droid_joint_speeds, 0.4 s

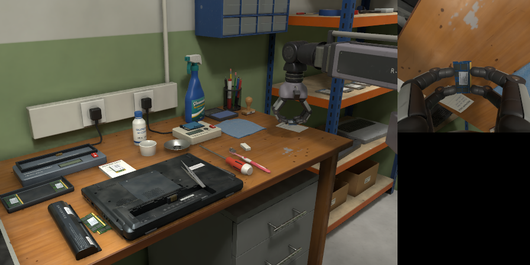R joints 53 10 19 0 -90 -55, 353 -408 58, 0 0 -100, 100 2 0, 23, tips 18 -21 130, 18 18 130, -18 19 130, -18 -20 131. Torso joints 724. Camera 554 769 463, 10 -93 -36, -99 -10 -1

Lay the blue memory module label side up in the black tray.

[-0.14, 0.003, 0.002, 0.00, 0.00, 0.08, 0.83, 0.000, 0.000, 0.000, 0.000, 0.000, 0.000, 0.000, 0.000, 0.000, 0.000, 0.000, 0.000, 0.000]
